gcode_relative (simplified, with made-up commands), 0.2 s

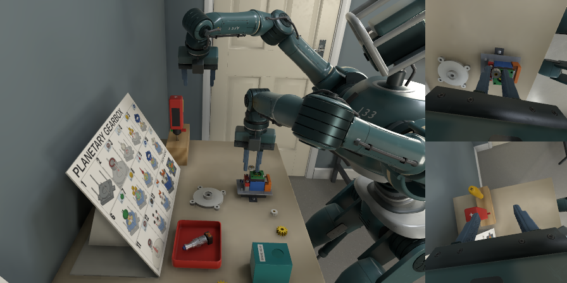R 526 -198 285, -5 -50 -87, -100 8 1, 70. L 376 -24 80, 0 1 -100, -97 23 0, 23. Base. Camera 577 743 576, -9 -88 -47, -100 9 3

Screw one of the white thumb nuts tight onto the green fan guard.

T2 G91 G1 X-0.1 Y-0.3 Z0.4 A0.0 B-0.1 C0.5 S22.9
